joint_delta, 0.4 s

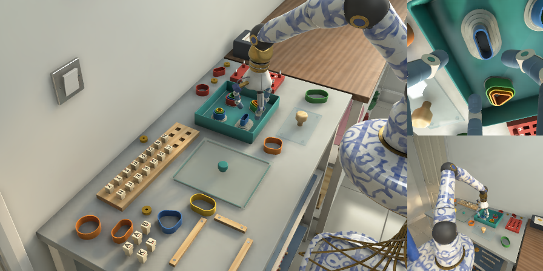R joints -43 40 -48 105 37 51 28, 517 53 74, 2 -1 -100, 64 -77 2, 67, tips 0 -42 147, 36 21 147, -36 21 147. Torso joints 561. Base. Camera 129 1099 864, 37 -68 -64, -87 -49 2

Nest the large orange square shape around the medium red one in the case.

R452407562608423427298501t500500500i500500500m500500500
